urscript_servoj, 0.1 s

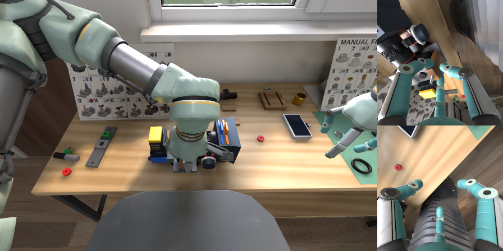R joints 110 78 -99 123 -122 120 -6, 355 -398 191, -1 0 -100, -98 -17 1, 78, tips 0 -47 147, 41 23 147, -41 24 146. L joints 109 8 -105 126 -114 91 -88, 344 0 144, 13 7 -99, -99 -5 -13, 23, tips 0 8 147, 21 -11 147, -24 -13 148. Torso joints 295. Base. Head -1 49. Camera 103 -4 566, 65 -1 -76, -2 -100 0
servoj([1.9269, 1.3698, -1.7272, 2.1465, -2.1209, 2.1008, -0.1111]) # right
rq_move(115) # right
set_thumb([0.000, -0.047, 0.147]) # right
set_index([0.041, 0.023, 0.147]) # right
set_middle([-0.041, 0.024, 0.146]) # right
servoj([1.9039, 0.1338, -1.8299, 2.1947, -1.9831, 1.5895, -1.5432]) # left
rq_move(214) # left
set_thumb([0.000, 0.008, 0.147]) # left
set_index([0.021, -0.011, 0.147]) # left
set_middle([-0.024, -0.013, 0.148]) # left
set_torso([0.295])
set_base([0.000, 0.000, 0.0000])
set_head([-0.0180, 0.8596])

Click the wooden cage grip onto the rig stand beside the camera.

set_middle([-0.041, 0.024, 0.147]) # right
servoj([1.8929, 0.1306, -1.8415, 2.1960, -1.9984, 1.5831, -1.5328]) # left
rq_move(241) # left
set_index([0.007, -0.010, 0.142]) # left
set_middle([-0.009, -0.010, 0.143]) # left
set_base([0.000, 0.000, 0.0003])
